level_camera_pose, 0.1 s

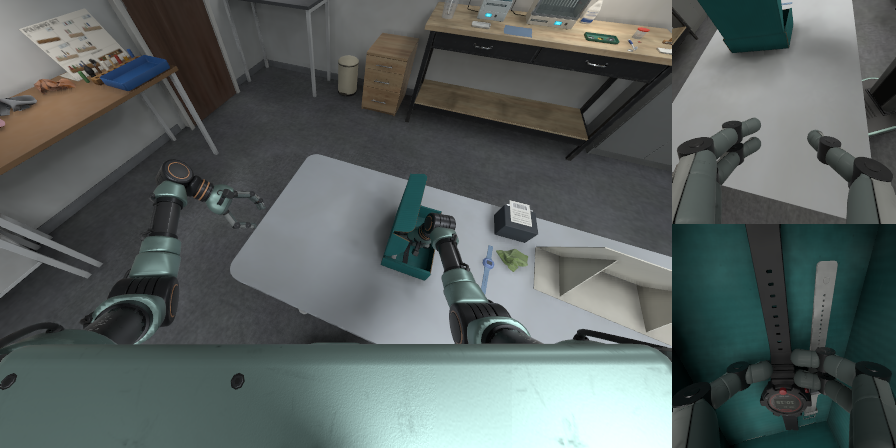R 293 810 426, -11 96 25, -92 -19 35, 18, tips 0 -19 130, 12 14 131, -12 17 131. L -260 598 414, 69 73 -1, -26 23 -94, 49, tips 0 34 146, 12 -33 147, -12 -32 147. Base. Head 0 57. Camera 820, 0 84 54, 100 0 0
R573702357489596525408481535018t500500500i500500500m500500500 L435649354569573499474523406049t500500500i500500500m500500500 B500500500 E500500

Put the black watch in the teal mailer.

R573702357489596525408481535021t500498500i500502500m500502500 L435649354568573499474523406050
